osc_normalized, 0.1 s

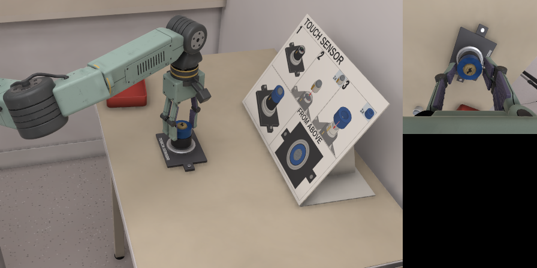R 719 22 73, 0 0 -100, -74 -67 0, 57. Base. Camera 784 -1052 874, -1 79 -61, 100 6 6

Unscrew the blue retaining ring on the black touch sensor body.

[0.000, 0.000, 0.000, -0.001, 0.000, -0.199, 0.05, 0.000, 0.000, 0.000]
